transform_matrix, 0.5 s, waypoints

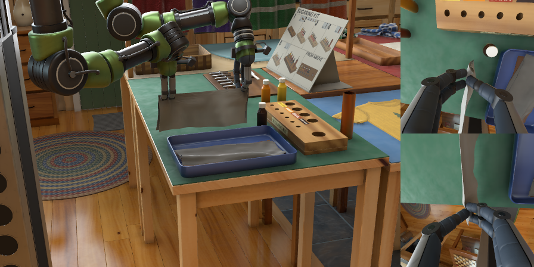R 342 137 934, -4 31 -95, 10 -95 -31, 0, tips 0 -4 142, 12 6 144, -12 7 144. L 583 162 935, -1 14 -99, 11 -98 -14, 0, tips 0 5 142, 12 -8 144, -12 -8 145. Base. Camera 271 -1368 1389, 10 93 -36, 99 -12 -3
right matrix: 0.995 0.096 -0.037 0.342 0.103 -0.945 0.309 0.137 -0.005 -0.312 -0.950 0.934; gripper: 0.000; thumb: 0.000 -0.004 0.142; index: 0.012 0.006 0.144; middle: -0.012 0.007 0.144
left matrix: 0.994 0.106 -0.012 0.583 0.107 -0.984 0.140 0.162 0.003 -0.140 -0.990 0.935; gripper: 0.000; thumb: 0.000 0.005 0.142; index: 0.012 -0.008 0.144; middle: -0.012 -0.008 0.145
base: 0.000 0.000 0.000

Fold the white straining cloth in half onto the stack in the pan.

right matrix: 0.995 0.097 -0.037 0.342 0.103 -0.946 0.307 0.137 -0.005 -0.310 -0.951 0.934; thumb: 0.000 0.013 0.131; index: 0.012 -0.009 0.137; middle: -0.012 -0.009 0.137
left matrix: 0.995 0.098 -0.014 0.582 0.099 -0.987 0.126 0.164 -0.001 -0.127 -0.992 0.935; thumb: 0.000 -0.013 0.131; index: 0.012 0.007 0.137; middle: -0.012 0.009 0.137
base: 0.010 -0.088 0.000
